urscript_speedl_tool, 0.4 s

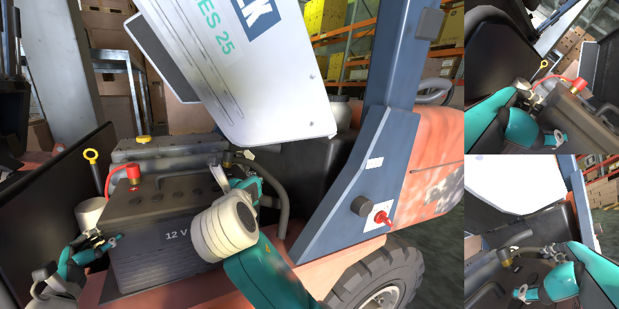R 8 174 334, -39 23 89, 91 -3 41, 55, tips 15 0 82, 13 65 83, 3 64 82, -8 65 80, -18 63 70. L -221 248 266, 48 -8 88, 88 -2 -48, 37, tips 13 -2 82, 14 -47 83, 2 -50 82, -8 -48 80, -18 -46 72. Head -20 20. Camera 394, 0 34 94, 100 0 0

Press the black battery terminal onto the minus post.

speedl(in_tool([0.060, 0.052, 0.175, -0.06, -0.16, 0.04]), a=5) # right
rq_move(42) # right
set_thumb([-0.003, 0.000, 0.000]) # right
set_index([0.001, -0.003, 0.000]) # right
set_middle([0.000, 0.000, 0.000]) # right
set_ring([0.000, 0.000, 0.000]) # right
set_little([0.000, 0.000, 0.000]) # right
speedl(in_tool([0.000, -0.001, -0.001, 0.00, 0.00, 0.00]), a=5) # left
rq_move(167) # left
set_thumb([0.000, 0.000, 0.000]) # left
set_index([0.000, 0.000, 0.000]) # left
set_middle([0.000, 0.000, 0.000]) # left
set_ring([0.000, 0.000, 0.000]) # left
set_little([0.000, 0.000, 0.000]) # left
set_head([0.00, 0.00])
